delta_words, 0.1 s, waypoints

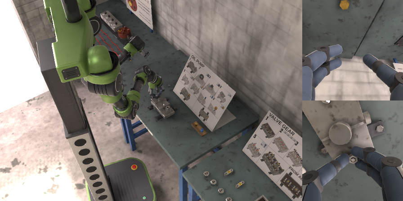R -86 1590 1459, -1 100 0, -96 -1 -26, 4, tips 0 -13 146, 12 6 146, -12 10 147. L -162 1434 1701, 28 88 38, -69 -8 72, 32, tips 0 25 145, 12 -24 147, -12 -24 147. Base. Camera 2517, -6 75 66, 100 8 0

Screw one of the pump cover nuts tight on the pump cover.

R right 1 cw 37 tipright 1 close 4t500511496i500496497m500493497 L right 0 tipaway 0 open 1t500500500i500501500m500500500 B500500500
